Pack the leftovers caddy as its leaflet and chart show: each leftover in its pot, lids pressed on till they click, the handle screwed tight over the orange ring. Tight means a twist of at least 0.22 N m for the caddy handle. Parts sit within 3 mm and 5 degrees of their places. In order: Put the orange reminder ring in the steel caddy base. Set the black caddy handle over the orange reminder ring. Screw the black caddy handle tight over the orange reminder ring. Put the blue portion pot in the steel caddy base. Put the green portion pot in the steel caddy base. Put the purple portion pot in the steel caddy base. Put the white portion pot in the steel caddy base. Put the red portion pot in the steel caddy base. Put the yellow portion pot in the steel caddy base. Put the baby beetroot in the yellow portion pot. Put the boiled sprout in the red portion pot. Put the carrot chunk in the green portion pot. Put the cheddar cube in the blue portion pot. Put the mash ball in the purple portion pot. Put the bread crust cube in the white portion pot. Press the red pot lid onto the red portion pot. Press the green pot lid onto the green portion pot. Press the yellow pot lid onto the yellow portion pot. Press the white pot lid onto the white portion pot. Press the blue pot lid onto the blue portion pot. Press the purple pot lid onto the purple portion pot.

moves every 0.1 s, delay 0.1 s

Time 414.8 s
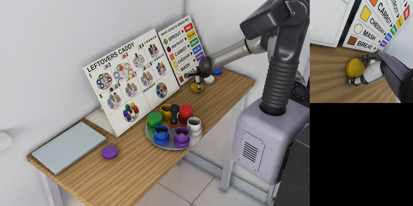C538 R550736583500600500493500600063t513503605i520578606m505578605r492534555e607649530

Rt500506500i500493500m500491500
R500500499t500512500i500486500m500488500
Rt500512500i500487500m500488500
Rt500499500i500500501m500499500
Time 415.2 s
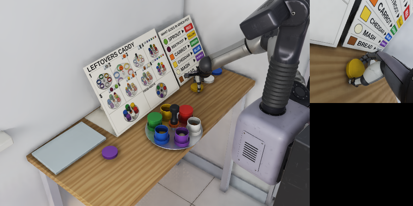C538 R550736583500600500493500600054t512504605i520571605m506571606r492534555e607649530

Rt501513500i499496500m500496499r500500499
Rt502527497i499489500m499490498r500500497
R499495498t503536493i499483498m499485497
R499488498t502534493m500485496
R496475494t502534492i498480497m500482496r500500498
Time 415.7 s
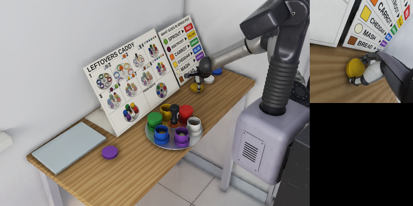C538 R550736583500600500493500600052t513507605i520572606m505571605r492534553e607649530

R491462487r500500498e510484495
R483457475r500500498
R476461464m500483496r500500498
R470471455
